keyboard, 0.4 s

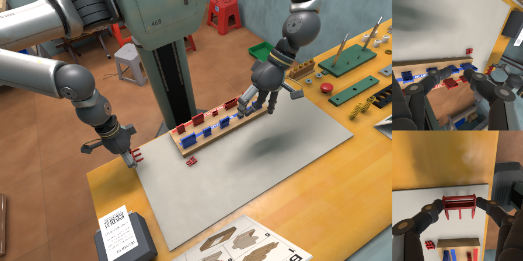R -284 584 337, 1 100 0, -48 1 88, 45, tips 0 -30 144, 23 97 134, 0 33 146, -23 95 136. L 83 469 395, -50 82 -27, -65 -56 -51, 17, tips 0 18 145, 23 -101 131, 0 -17 147, -23 -103 129. Base. Camera 646, -10 80 59, 99 12 0

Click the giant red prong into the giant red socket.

R> d48 r49 s10 i4 e34 l4 x15 thumb 0 0 1 index 0 -7 5 middle 0 1 1 ring 0 -6 4 L> s1 k1 e2 l1
